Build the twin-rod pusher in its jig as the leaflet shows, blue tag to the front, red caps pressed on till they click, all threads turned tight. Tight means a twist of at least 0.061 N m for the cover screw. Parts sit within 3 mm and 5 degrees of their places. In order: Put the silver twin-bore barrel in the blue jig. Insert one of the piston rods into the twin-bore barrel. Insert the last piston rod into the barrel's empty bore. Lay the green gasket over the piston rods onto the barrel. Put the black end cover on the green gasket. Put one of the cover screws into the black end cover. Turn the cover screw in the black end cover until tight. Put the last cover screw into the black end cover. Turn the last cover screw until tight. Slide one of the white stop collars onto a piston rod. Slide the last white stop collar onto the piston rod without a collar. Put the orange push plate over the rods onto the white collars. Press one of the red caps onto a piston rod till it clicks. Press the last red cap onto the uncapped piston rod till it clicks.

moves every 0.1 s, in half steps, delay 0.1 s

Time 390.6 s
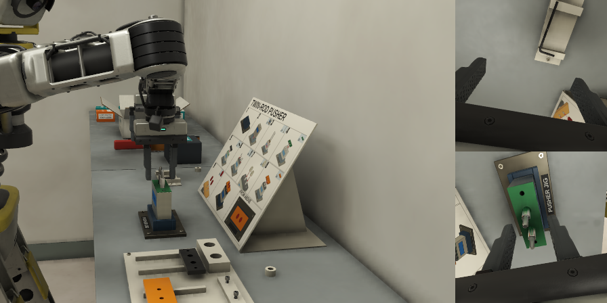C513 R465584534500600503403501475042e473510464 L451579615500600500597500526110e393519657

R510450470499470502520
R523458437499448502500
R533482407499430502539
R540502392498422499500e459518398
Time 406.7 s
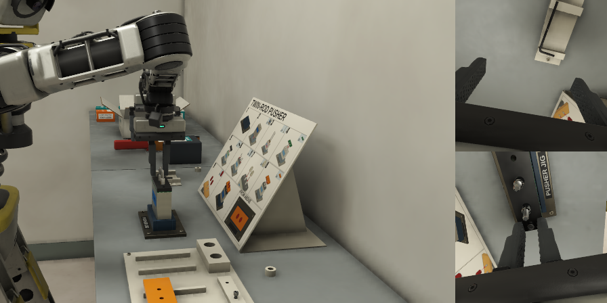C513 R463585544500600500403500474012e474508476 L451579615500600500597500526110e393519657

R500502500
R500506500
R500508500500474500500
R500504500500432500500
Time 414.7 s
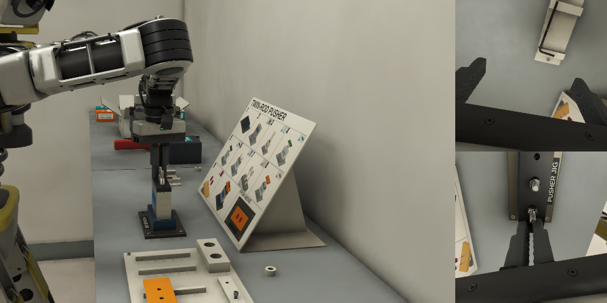C513 R463586544500600500410500456007e475510476 L451579615500600500597500526110e393519657

R500498500500610500500
R500498500500610500500
R500498500500596500510
R500498500500520500505
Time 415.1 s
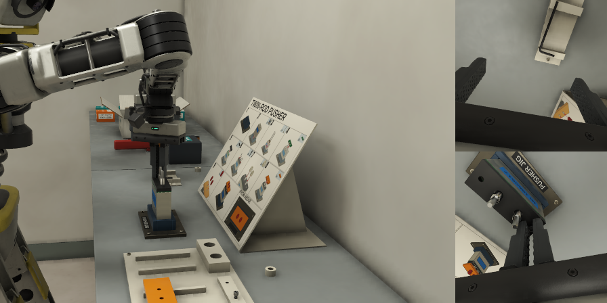C513 R463586544500600500406500535008e474507476 L451579615500600500597500526110e393519657

R500500500500438500500e501502498
R500502500500398500500
R498502499500390500500
R500500500500388500500
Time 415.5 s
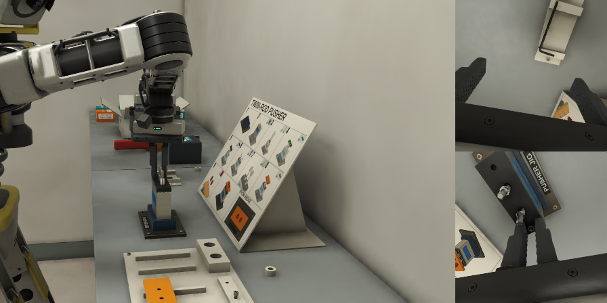C513 R463586544500600500400500493012e474507476 L451579615500600500597500526110e393519657

R500500500500388500500
R500500500500390500500e501508498
R500500500500404500488
R500500500500480500500
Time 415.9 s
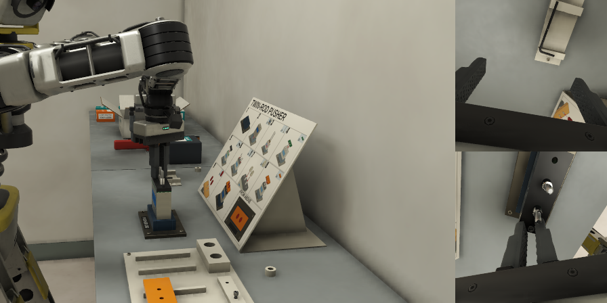C513 R463586544500600500436500423012e475510475 L451579615500600500597500526110e393519657

R500500500500562500500
R501500498500602500500
R501500498500610500500e496484505
R501500498500612500500
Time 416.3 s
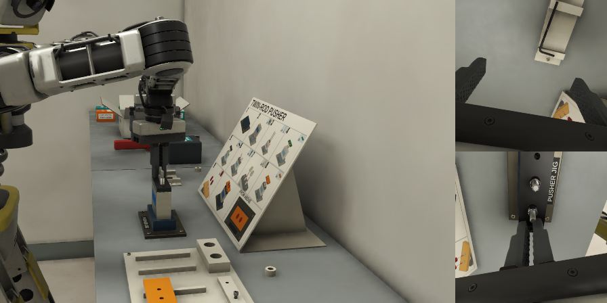C513 R463586544500600500410500456007e475510475 L451579615500600500597500526110e393519657

R500500500500612500500
R500500500500610500500
R500500500500596500510e495484506
R500500500500520500506
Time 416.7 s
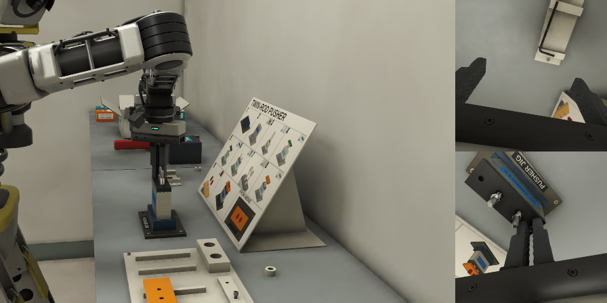C513 R463586544500600500406500535012e474507476 L451579615500600500597500526110e393519657

R500500500500438500500
R500500500500398500500
R498500499500390500500
R500500500500388500500
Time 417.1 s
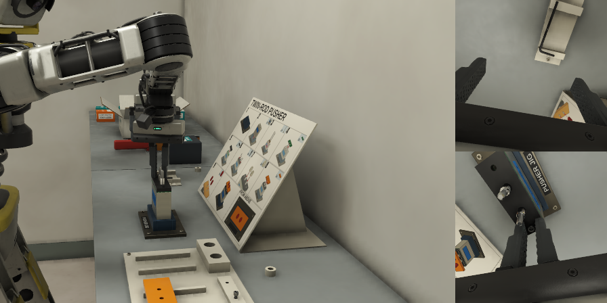C513 R463586544500600500400500493013e474508476 L451579615500600500597500526110e393519657

R500500500498388499500e502508497
R500500500500390500500
R500500500500404500487
R501500498500480500500
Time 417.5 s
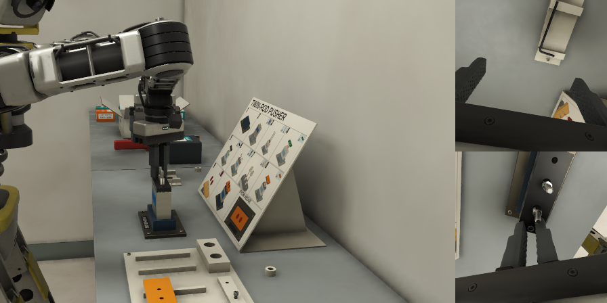C513 R463586544500600500436500423012e475511475 L451579615500600500597500526110e393519657

R500500500500562500500e497488508
R500500500500604500500
R500500500500610500500
R500500500500610500500
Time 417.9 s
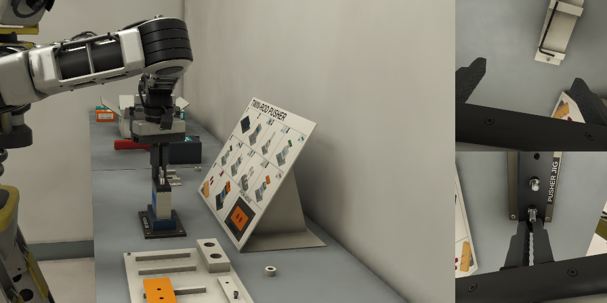C513 R463586544500600500410500457007e474510476 L451579615500600500597500526110e393519657

R500500500500610500500e496484505
R500500500500612500500
R500500500500596500510
R500500500500520500506
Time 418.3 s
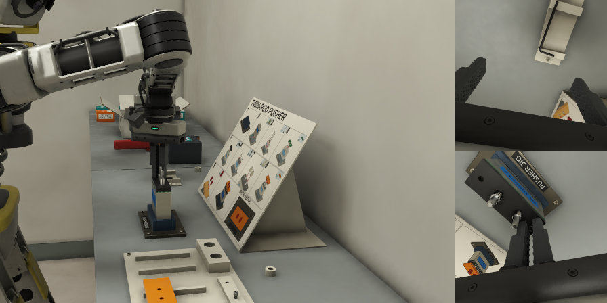C513 R463586544500600500406500535007e474507476 L451579615500600500597500526110e393519657

R500500500500438500500
R500500500500398500500
R500500500500390500500e501506498
R500500500500388500500
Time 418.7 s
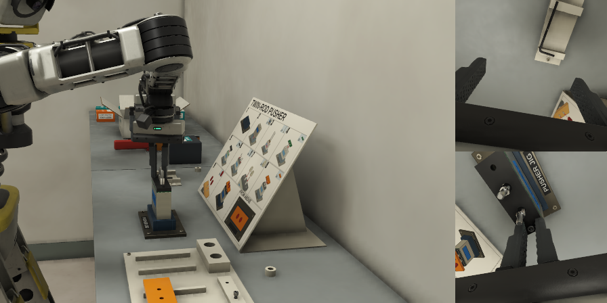C513 R463586544500600500400500493013e474508476 L451579615500600500597500526110e393519657

R500500500500388500500
R500500500500390500500
R500500500500404500487
R500500500500480500500
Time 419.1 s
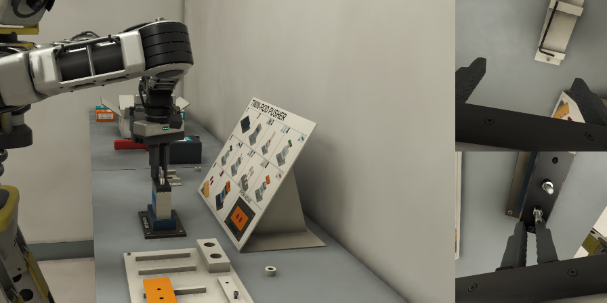C513 R463586544500600500436500423013e475511475 L451579615500600500597500526110e393519657

R500500500500562500500e498488503
R500500500500602500500
R501500498500610500500
R501500498500612500500
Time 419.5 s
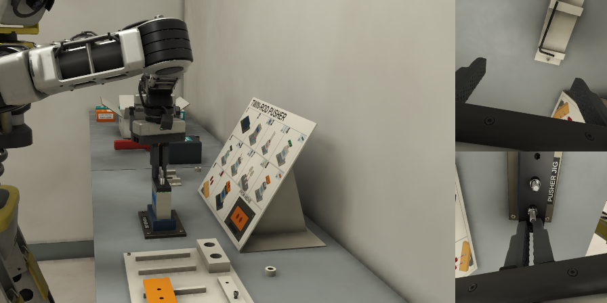C513 R463586544500600500410500456007e474510475 L451579615500600500597500526110e393519657

R500500500500612500500
R500500500500610500500e495482506
R500498500500596500510
R500498500500520500505
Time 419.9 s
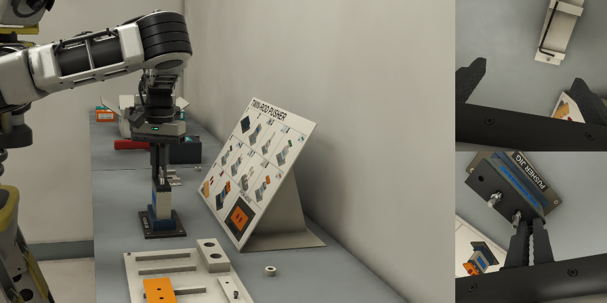C513 R463586544500600500406500535007e474507476 L451579615500600500597500526110e393519657

R500500500500438500500
R500502500500398500500
R500500500500390500500
R500498500500388500500e501506498
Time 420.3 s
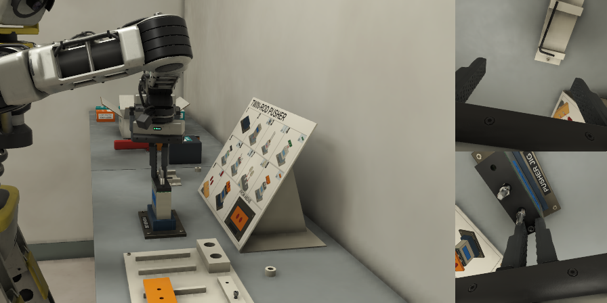C513 R463586544500600500400500493012e474508476 L451579615500600500597500526110e393519657

R498500499498388499500
R500500500498390499500
R500500500499404502488
R503500500500480500500
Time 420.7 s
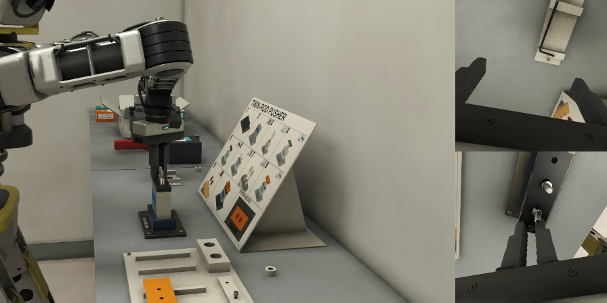C513 R463586544500600500436500423012e475510475 L451579615500600500597500526110e393519657

R500500500500562500500
R500500500500604500500e497486500
R500500500500610500500
R500500500500610500500
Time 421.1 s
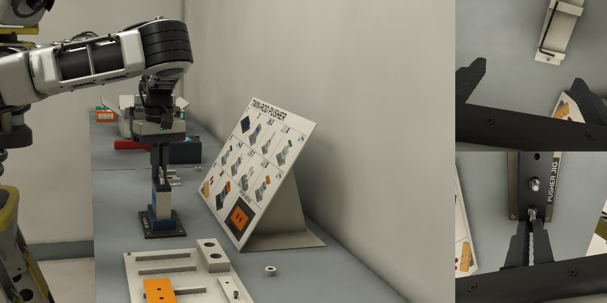C513 R463586544500600500410500456007e475510475 L451579615500600500597500526110e393519657

R500500500500612500500e496484505
R500500500500612500500
R500500500500596500510
R500500500500520500506
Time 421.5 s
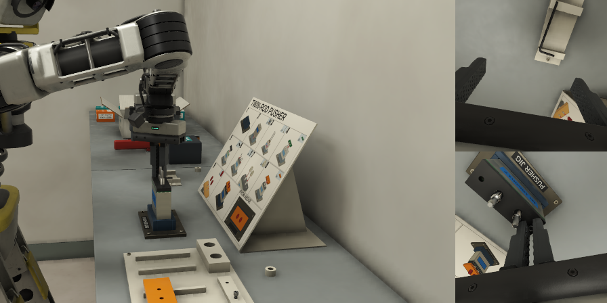C513 R463586544500600500406500535007e474507476 L451579615500600500597500526110e393519657

R500500500500438500500
R500500500500396500500e502510497
R500500500500388500500
R500500500500388500500
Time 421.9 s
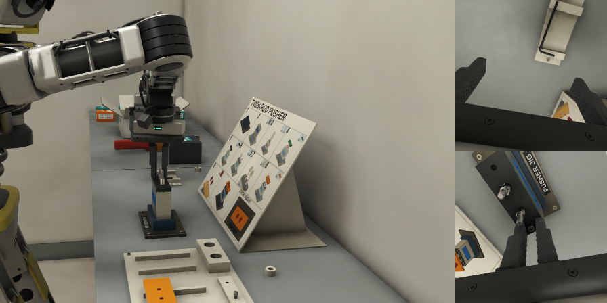C513 R463586544500600500400500493013e474508476 L451579615500600500597500526110e393519657

R500500500500390500500
R500500500500390500500e501506498
R500500500500396500500
R500500500500434500500
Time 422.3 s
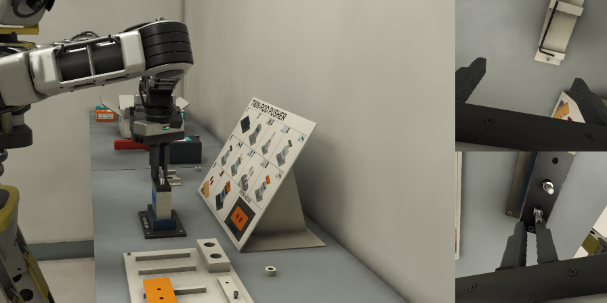C513 R463586544500600500437500422013e475511475 L451579615500600500597500526110e393519657

hold
hold
R500500500500500500500
hold
R500500500500508500487
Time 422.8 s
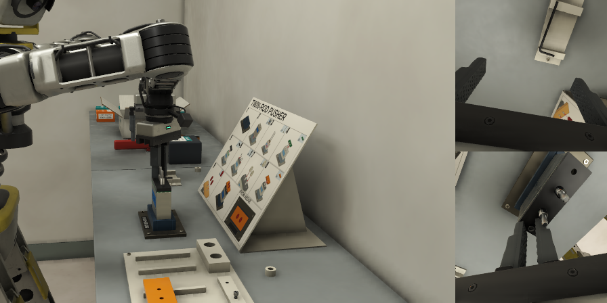C513 R463586544500600500453500412013e475511475 L451579615500600500597500526110e393519657

R500500500500546500500
R500500500500586500500
R500500500500606500500
R500500500500610500500e496484505
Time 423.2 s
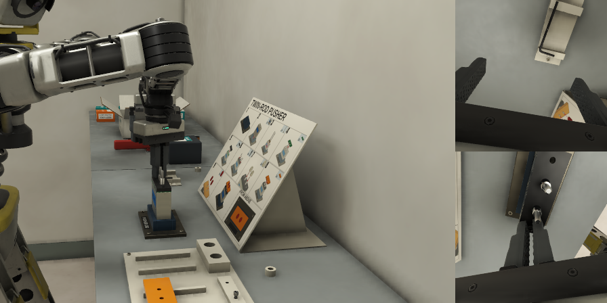C513 R463586544500600500421500439007e475511475 L451579615500600500597500526110e393519657

R500500500500612500500
R500500500500612500500
R500500500500610500500
R500500500500596500510
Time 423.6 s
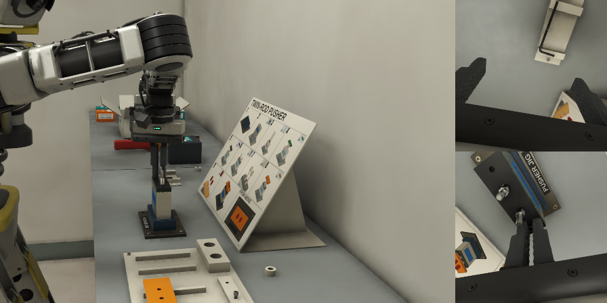C513 R463586544500600500401500516007e474508476 L451579615500600500597500526110e393519657

R500500500500520500506e498492503
R500500500500438500500
R500500500500396500500
R500500500500390500500
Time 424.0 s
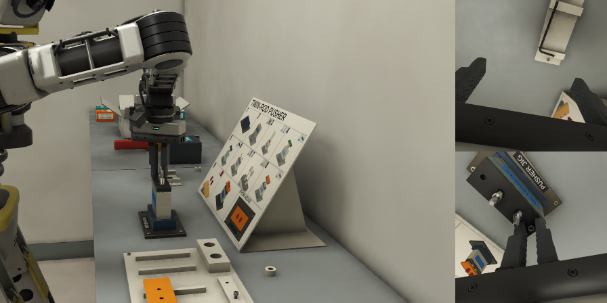C513 R463586544500600500401500513013e474507476 L451579615500600500597500526110e393519657

R500500500500390500500
R500500500500388500500e501508498
R500500500500388500500
R500500500500404500487
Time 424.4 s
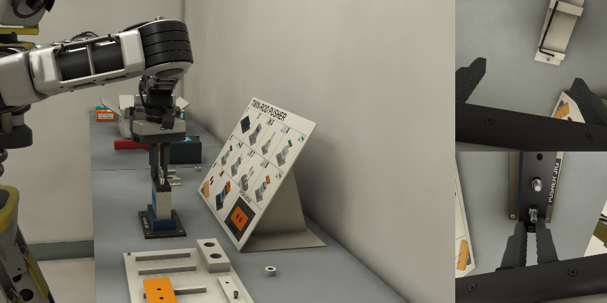C513 R463586544500600500423500436013e475510475 L451579615500600500597500526110e393519657

R500500500500480500500
R500500500500562500500
R500500500500604500500e498486503
R500500500500612500500
